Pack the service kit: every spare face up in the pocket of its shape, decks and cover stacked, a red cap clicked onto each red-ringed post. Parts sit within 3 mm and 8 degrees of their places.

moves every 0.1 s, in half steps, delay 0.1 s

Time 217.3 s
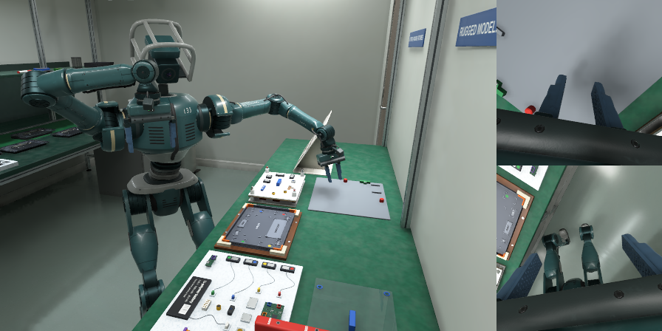C518 R426569496500600500412500453110e352526497 L597637613527596492405525481036e528561664

L604500546466426483500
L602500549462430485500
L598502554461432487500
L594500554461434487500
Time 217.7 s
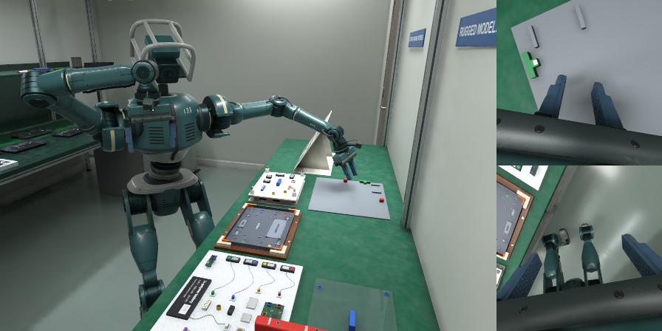C518 R426569496500600500412500453110e352526497 L619637624543589488434522428036e531563660

L584502550463442488500
L567512543468454491500
L549520534476468494500
L527524520486482496500
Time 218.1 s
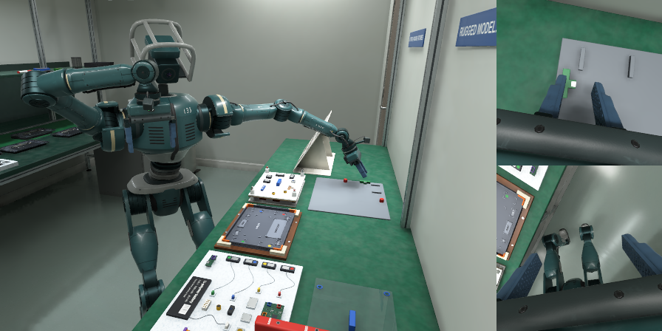C518 R426569496500600500412500453110e352526497 L636639634555582485470503405036e536567653

L509526508
L502516501
L500506500
hold
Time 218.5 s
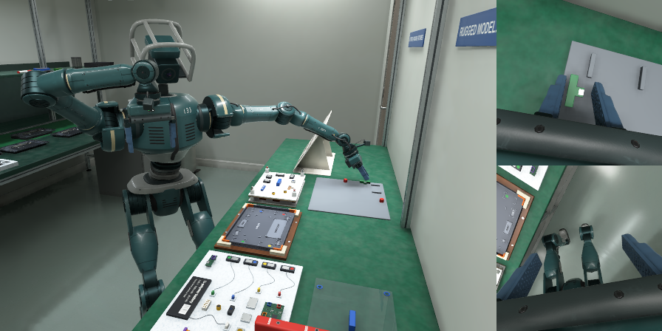C518 R426569496500600500412500453110e352526497 L638642636557581484475499403036e538569649

hold
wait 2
L498500499
L498502499
hold
